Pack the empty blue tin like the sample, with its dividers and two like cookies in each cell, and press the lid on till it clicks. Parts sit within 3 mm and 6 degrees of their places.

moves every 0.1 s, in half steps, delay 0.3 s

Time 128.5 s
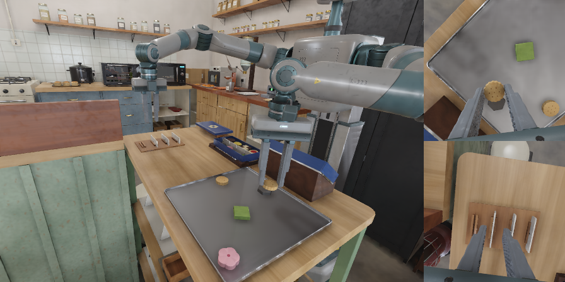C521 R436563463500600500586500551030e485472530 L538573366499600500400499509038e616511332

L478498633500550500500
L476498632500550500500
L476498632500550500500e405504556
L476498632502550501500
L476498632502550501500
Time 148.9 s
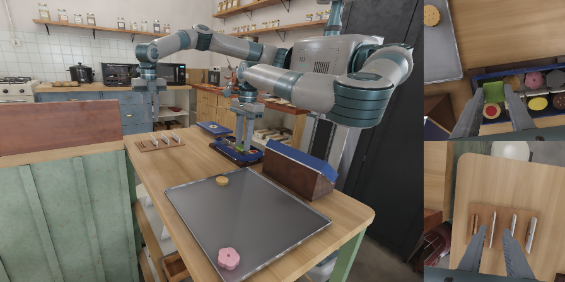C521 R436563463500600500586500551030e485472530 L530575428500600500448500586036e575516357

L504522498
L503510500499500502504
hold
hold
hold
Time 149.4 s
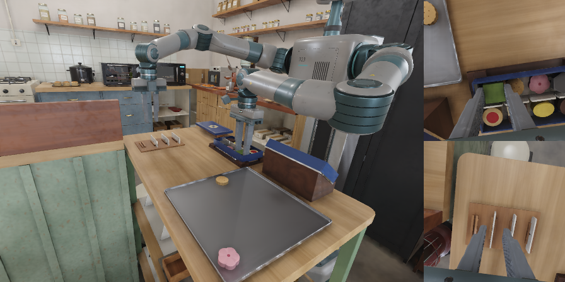C521 R436563463500600500586500551030e485472530 L530580427500600500448500586036e576519357

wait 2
L502480501
L499464504
L488464524
L477478547
L462500569
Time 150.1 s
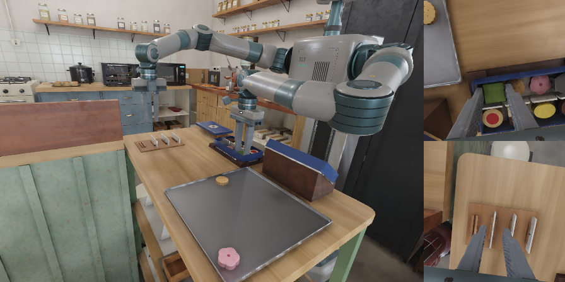C521 R436563463500600500586500551030e485472530 L530581427500600500448500586040e576519357

L455514578
L463524567
L473528549
L479522541
L480512540e474506538
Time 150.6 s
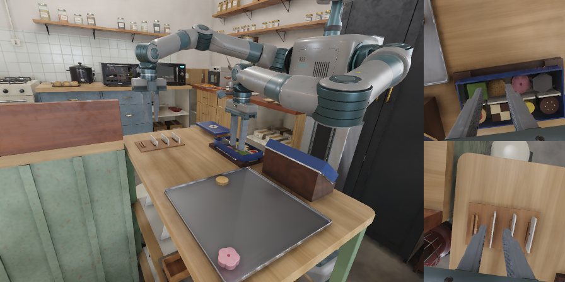C521 R436563463500600500586500551030e485472530 L524578436500600500448500586040e568518364

L484504530e479498527
L492498514
L516498477
L536498445
L542498437
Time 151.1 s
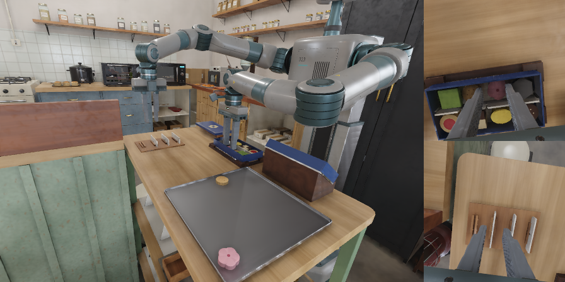C521 R436563463500600500586500551030e485472530 L519582445500600500448500586040e562520373

L535498446
L521498470
hold
hold
hold
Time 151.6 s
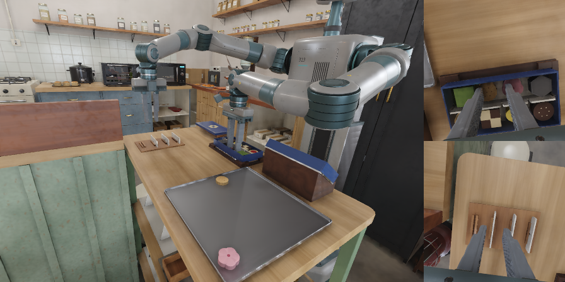C521 R436563463500600500586500551030e485472530 L523582439499600500448500586040e567520365

hold
hold
hold
L503498500
L504498498
hold
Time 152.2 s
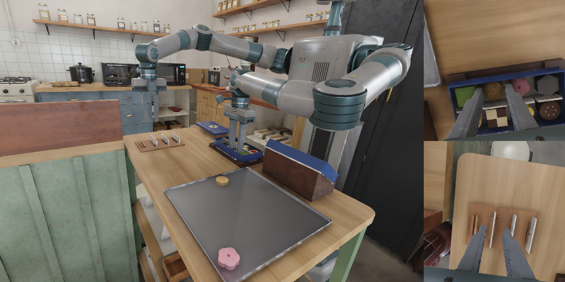C521 R436563463500600500586500551030e485472530 L525582436500600500448500586040e569520364

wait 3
L503484500
L502466497
L499436484500496500500
L497418466500492500500
L493424429500488500500
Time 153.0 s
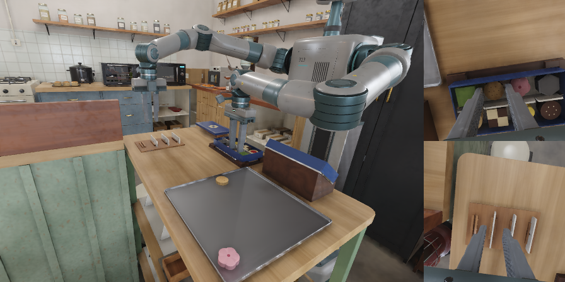C521 R435563463500600500586500551030e485472530 L525582436500600500448500586040e569520364

L489444397500484500512
L486468370500482500500
L485482358500480500500
L484492355500480500500e572484438
L484494355500480500500
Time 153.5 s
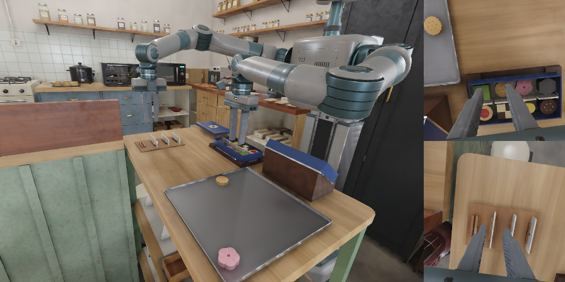C521 R435563463500600500586500551030e485472530 L523569427500600500444500583042e572512358

L484498355500480500500
L483498354500480500500
L483498354499480502500
L483498354497480500500
L481496355497480500500
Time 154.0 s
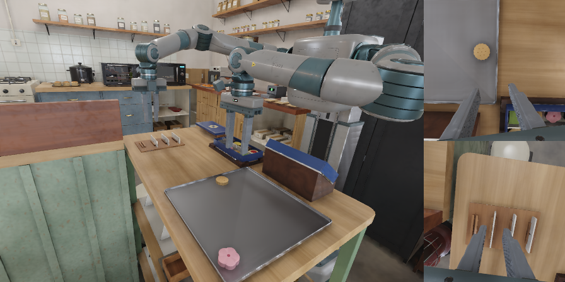C521 R436563463500600500586500551030e485472530 L520567399500600500433500574052e586509346

L483496356497480500500
L483496356499480502500e522486486
L484498355499480502500
L483498354499480502500
L483500356497480500500
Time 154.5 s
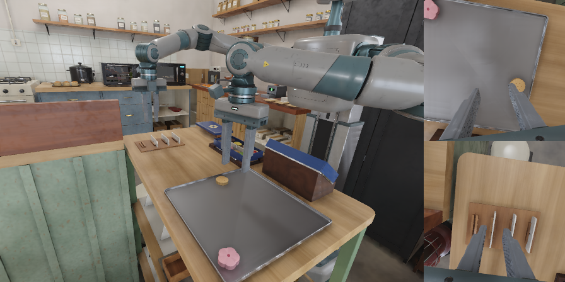C521 R436563463500600500586500551030e485472530 L515567369500600500423500564052e595507340

L483504356497480500500
L482510358497480500500
L482526368497480500500
L485540385497482500500
L491548418497484500500
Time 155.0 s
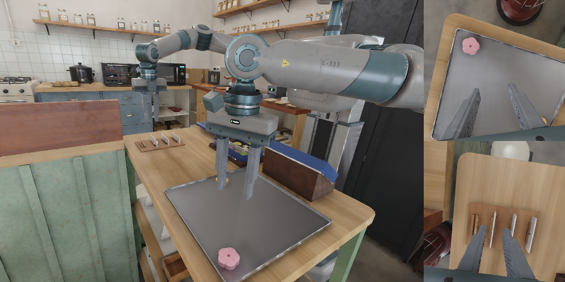C521 R436563463500600500586500551030e485472530 L512567340500600501415500553052e597505339

L494544452
L498530479
L499516494
L500504500499498502500
hold
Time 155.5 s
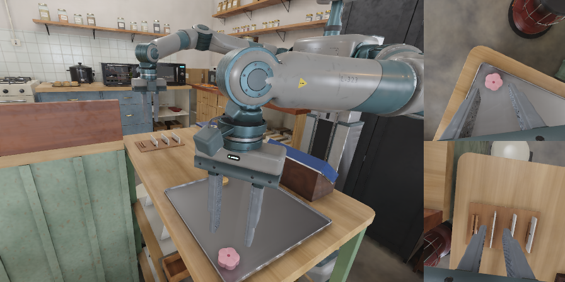C521 R436563463500600500586500551030e485472530 L509574319501600501410500543052e591507342

hold
L503498502
hold
L502510504
L503530507500502500500e490508508
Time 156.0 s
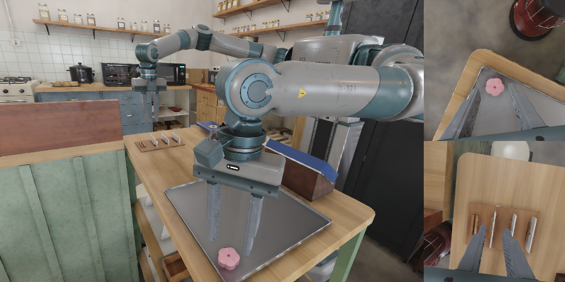C521 R436563463500600500586500551030e485472530 L508576318500600500409500542052e591508343

L503544507e490518510
L503548507
L502538504
hold
hold
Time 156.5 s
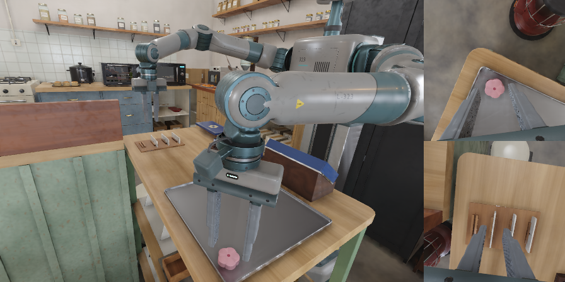C521 R436563463500600500586500551030e485472530 L509581318500600500409500542052e591509343

hold
L503498502499500502485
hold
hold
hold
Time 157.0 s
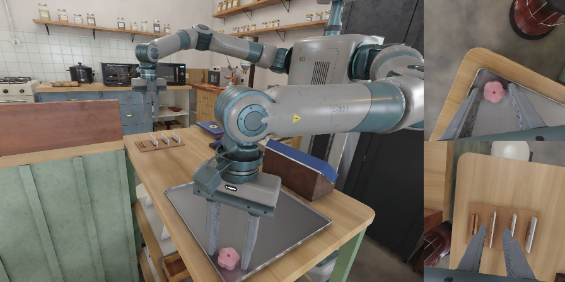C521 R436563463500600500586500551030e485472530 L508585319500600500409500542052e590512344

hold
hold
hold
hold
L501498506
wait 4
L502482501
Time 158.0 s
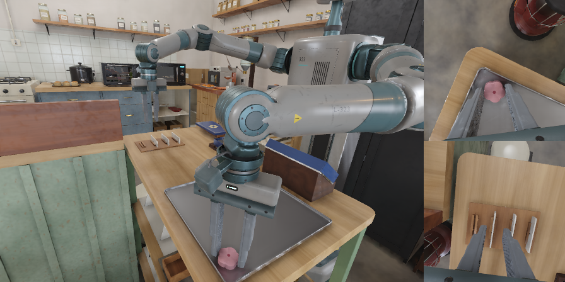C521 R436563463500600500586500551030e485472530 L509585319499600500409500542040e591512343

L501464506
L503434524500504500500
L506418551500508500500
L509428589500514500500
L511452620501516498500e517486490
L515476640501518498500
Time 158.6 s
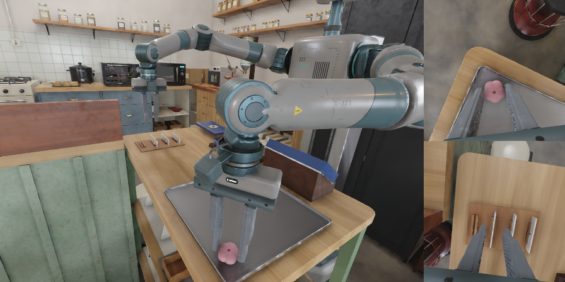C521 R436563463500600500586500551030e485472530 L509581320500600500410500543040e592510343

L513490648501520498500
L516496652501520498500
L514498654501520498500
L514498654501520498500
L514500654503520500500e466512520
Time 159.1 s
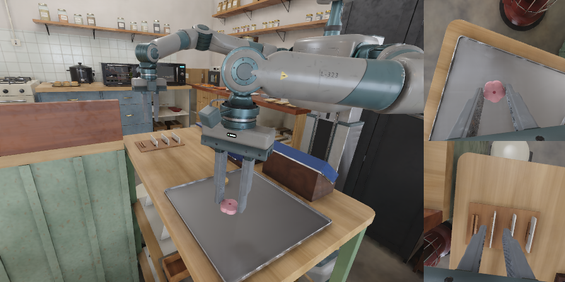C521 R436563463500600500586500551030e485472530 L510572341499600499415500552040e596507340

L514500654503520500500e461510524
L513500656503520500500
L514500654501520498500
L514500654501520498500
L513500653501520498500
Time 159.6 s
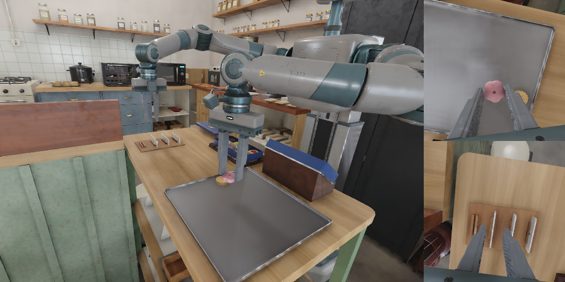C521 R436563463500600500586500551030e485472530 L513572371500600499423500563040e593510342

L514498651502520501500
L514498651502520501500e431508557
L514498651500520500500
L514498651501520498500
L514498651501520498500
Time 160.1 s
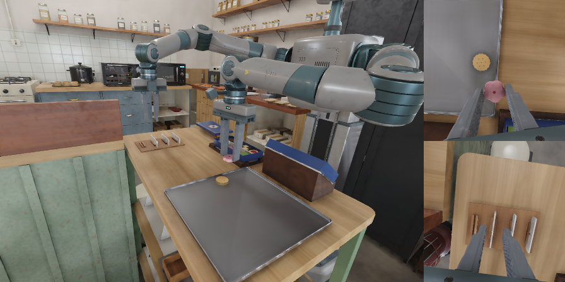C521 R436563463500600500586500551030e485472530 L515572402500600499432500573040e582512350

L515502647503518500500
L513504638502518501500
L510510607502514501500
L507514573500510500500
L507514539500506500500
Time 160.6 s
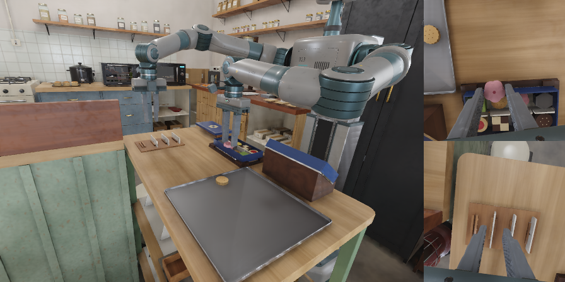C521 R435563463500600500586500551030e485472530 L517572431500600499443501582040e567514364

hold
hold
hold
hold
hold
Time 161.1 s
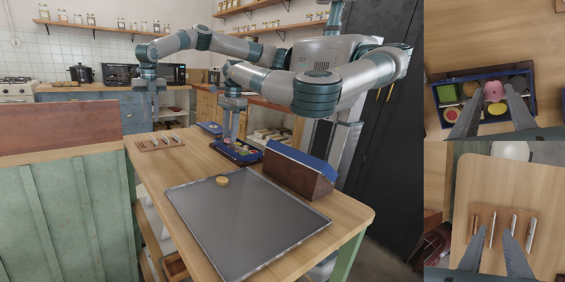C521 R435563463500600500586500551030e485472530 L519575446500600499448501586040e560516374

hold
L502498497
hold
hold
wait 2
L501510498
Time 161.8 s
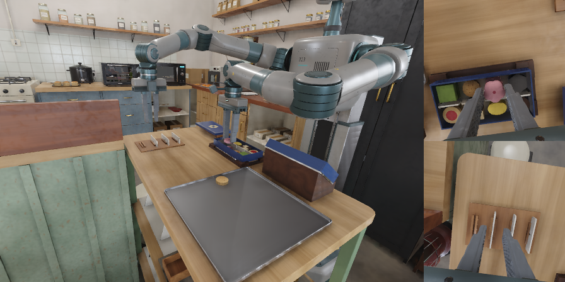C521 R435563463500600500586500551030e485472530 L519575446500600500449500586040e560516373

L500522497
L501530498
L501526498
L503516500
L503508500500500500504
hold
L503500500500500500497
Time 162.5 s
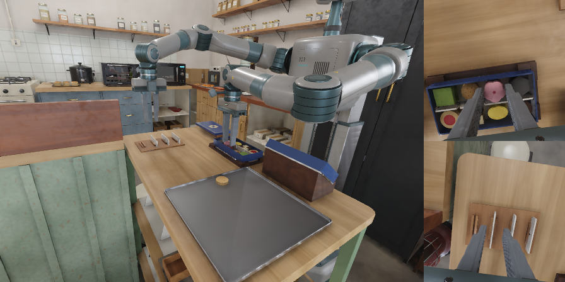C521 R435563463500600500586500551030e485472530 L518579446500600500449500586040e561519373

L503498500
hold
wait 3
L503484500
L501470496
L498454474
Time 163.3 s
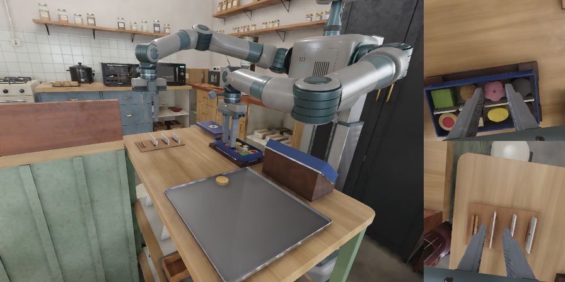C521 R435563463500600500586500551030e485472530 L519580446500600500449500586041e561519373

L496448446500502500510
L491456411e537462440
L488472384
L485486368500502500500
L486492363
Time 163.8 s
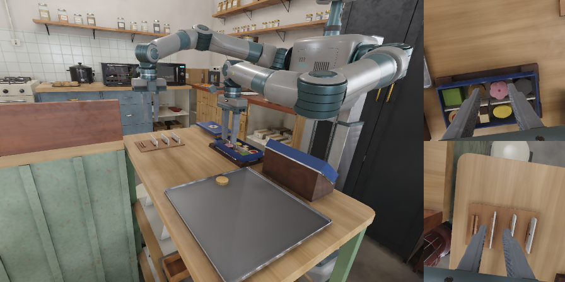C521 R435563463500600500586500551030e485472530 L518573441500600500449500586051e562516371

L485496360500504500500
L485498360
L484502359499504502500
L485506360
L486512366499504502500
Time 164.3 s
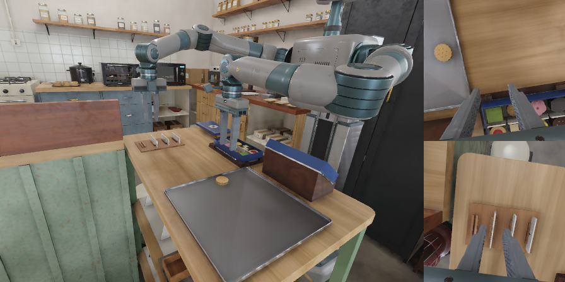C521 R436563463500600500586500551030e485472530 L514571416500600500451500587051e573511357

L487518379
L491524408
L494526439
L497520469
L499510487
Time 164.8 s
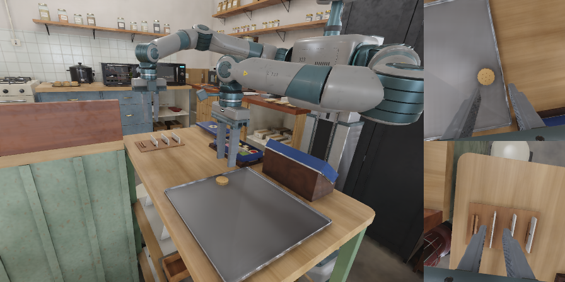C521 R436563463500600500586500551030e485472530 L511573389500600500453500588051e584511348

hold
hold
hold
hold
hold
L500498503
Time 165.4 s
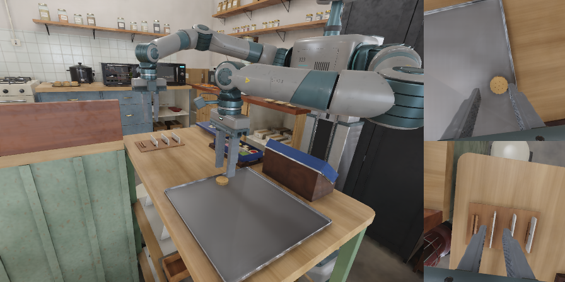C521 R436563463500600500586500551030e485472530 L510577383500600500453500588051e587512346

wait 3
L502498501500504500500
L503498502500510500500e496496502
L502498504500522500500e493490503
L502498504500530500500
L499500504500538500500
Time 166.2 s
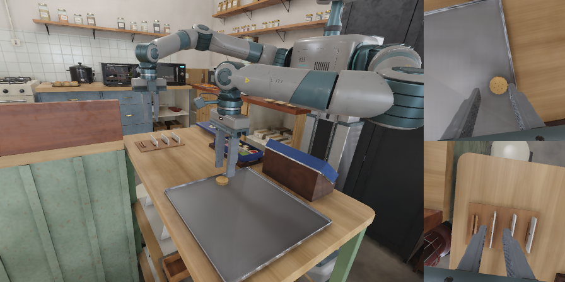C521 R436563463500600500586500551030e485472530 L510577384500600500453500589051e587512346

L499500504500544500500
L499500504500546500500
L499500504500546500500
L501500506500546500500
L501500506500546500500
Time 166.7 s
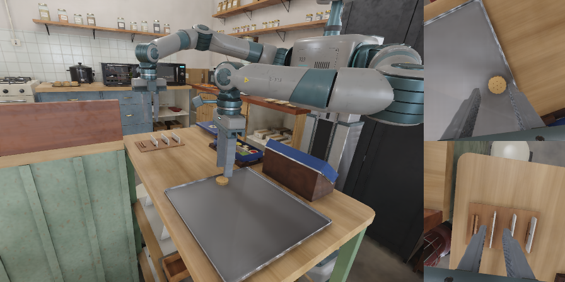C521 R436563463500600500586500551030e485472530 L510577384500600500475500597051e586511346

L501500506500548500500
L499500504500546500500
L499500504500544500500
L499500504500540500500
L500498503500534500500
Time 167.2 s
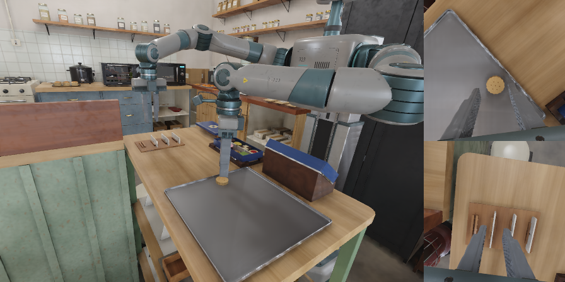C521 R436563463500600500586500551030e485472530 L509577385500600500504500600051e586511347

L500502503500524500500
L502516501
L502532501
L502542501
L502542501
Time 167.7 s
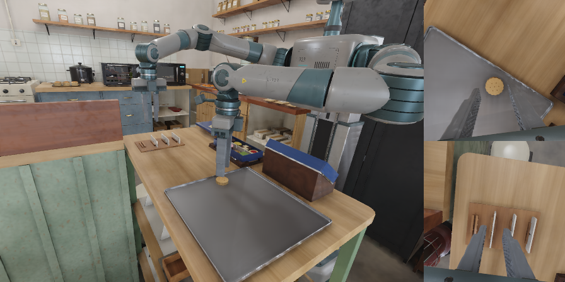C521 R436563463500600500586500551030e485472530 L509578386500600500531500595051e585510347

L502528501
hold
hold
L503500500
L503500500499500502485
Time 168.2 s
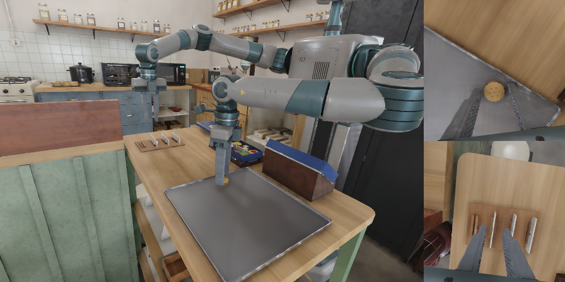C521 R436563463500600500586500551030e485472530 L509585386500600500532500595051e585514348

hold
hold
hold
hold
hold
hold
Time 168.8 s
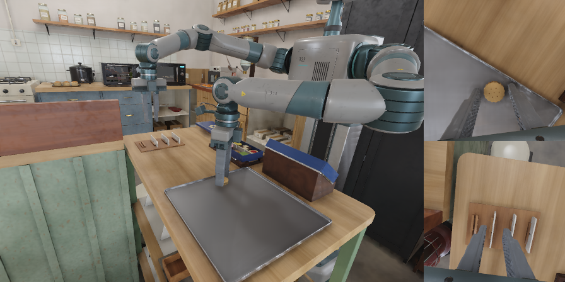C521 R436563463500600500586500551030e485472530 L509585386500600500532500595051e585515348

hold
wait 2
L502484501
L503468502e492482501
L505448511500494500500e494470498
L510436524500484500500
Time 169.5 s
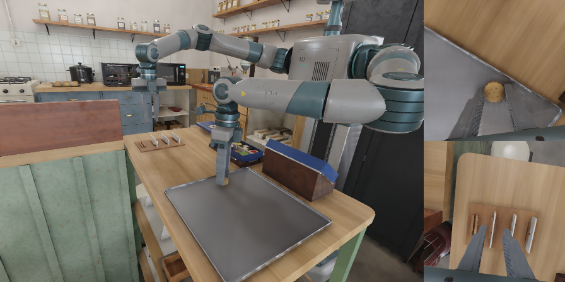C521 R436563463500600500586500551030e485472530 L509585386500600500532500595038e585515348

L516444550500472500500
L523462572500462500500
L529482588501458498500
L531492595501454498500
L532496598501454498500
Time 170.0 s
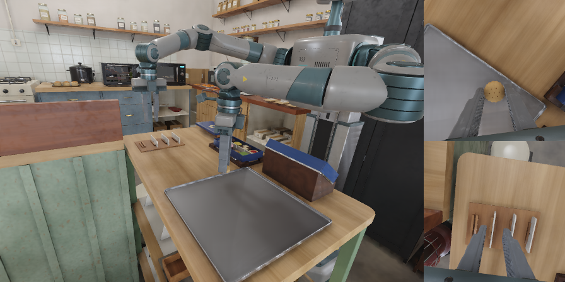C521 R436563463500600500586500551030e485472530 L510577389499600499525501597038e585510347

L532498598500452500500
L532498598500454500500
L533500596500454500500
L532498598502454501500e462512537
L533498596503452500500
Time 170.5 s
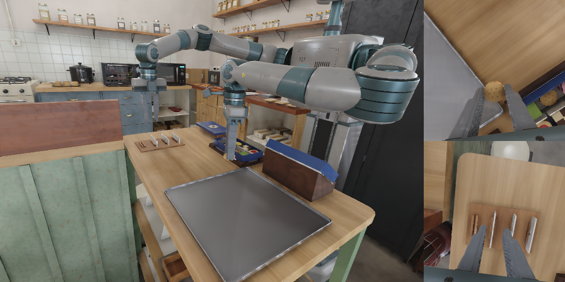C521 R436563463500600500586500551030e485472530 L516575409500600499491501600038e580512351

L532498593503454500500
L530498587501458498500
L524498568500466500500
L517498549500476500500
L512498528
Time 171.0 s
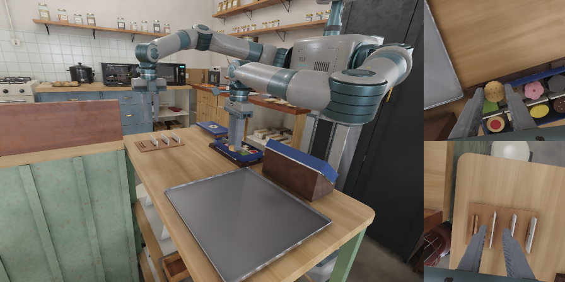C521 R436563463500600500586500551030e485472530 L522575428500600500460500592038e572514359

hold
hold
hold
hold
L501512498
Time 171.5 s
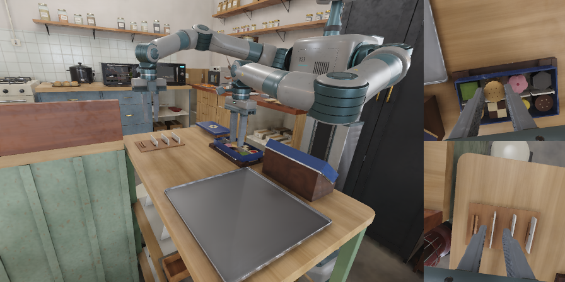C521 R436563463500600500586500551030e485472530 L525575436500600499449500586038e568516364

L501524498
L504530498
L503526500
L503518500
L503508500500502500504
L503502500
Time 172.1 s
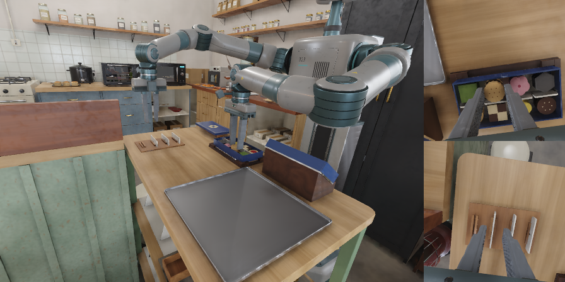C521 R435563463500600500586500551030e485472530 L525578436500600500449500586038e568518364

L503500500500500500497
hold
hold
hold
hold
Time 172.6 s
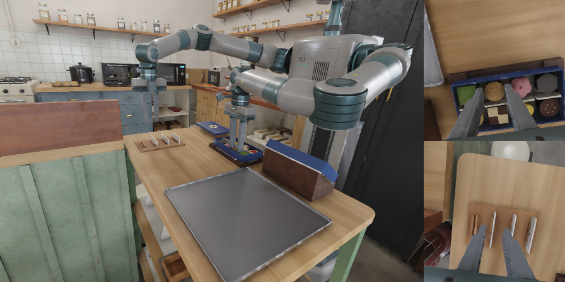C521 R436563463500600500586500551030e485472530 L525580436500600500449501586039e569520364

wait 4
L503498500
hold
hold
R505520496 L503482500
R507542493 L501466496
R509560491 L492448473
R507562490 L483442444
R506546492 L479448407
L488460382
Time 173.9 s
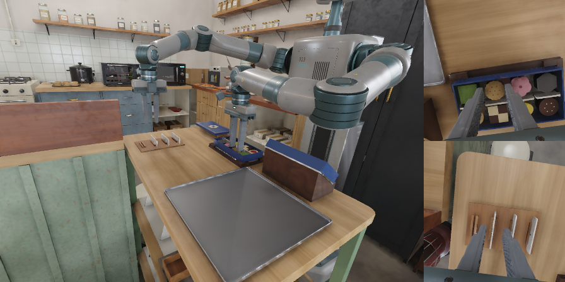C521 R436566463500600500586500551030e484474529 L525578435500600500449500586039e569519364

L511472366
R504500501 L535478363
L558480368e607480416
L577484376
L590484382
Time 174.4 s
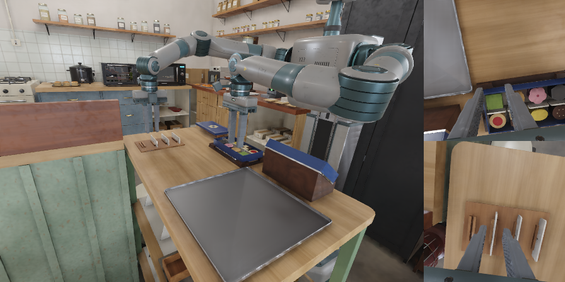C521 R436574461500600500586500551030e484479527 L522569418500600500449500586039e576512354

L596486387
L598484388
L599484389
L596484394
L591486400
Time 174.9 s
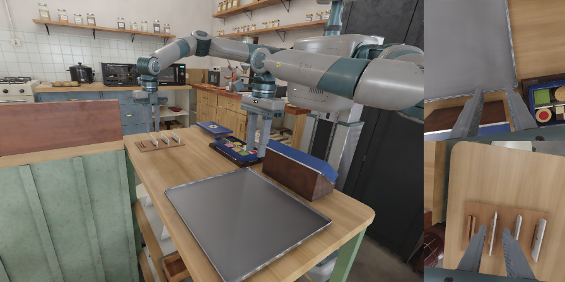C521 R436574461500600500586500551030e484479528 L536566393500600500449500586039e600509338

L573488419
L554492443
L532494469
hold
hold
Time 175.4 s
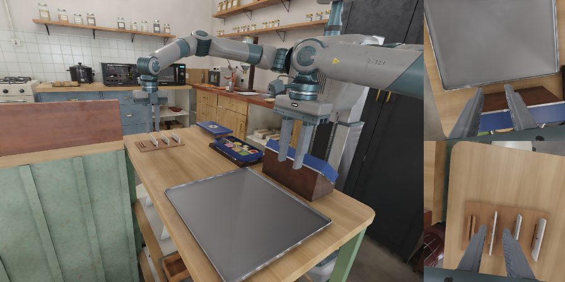C521 R437574461500600500586500551030e484479528 L554563372500600500449500586039e627506329

hold
hold
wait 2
L499498504
hold
hold
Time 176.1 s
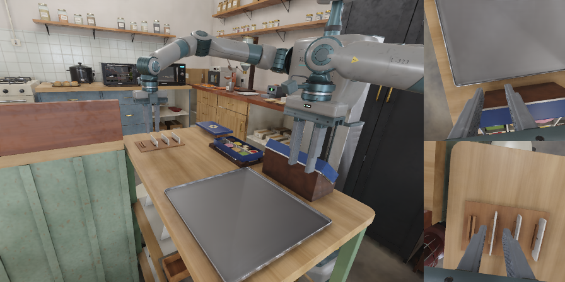C521 R437574461500600500586500551030e484479527 L558563368500600500449500586039e632505328

hold
hold
R500512503
R499526504e499518487
R499536504e499524487
R500534503e501520488
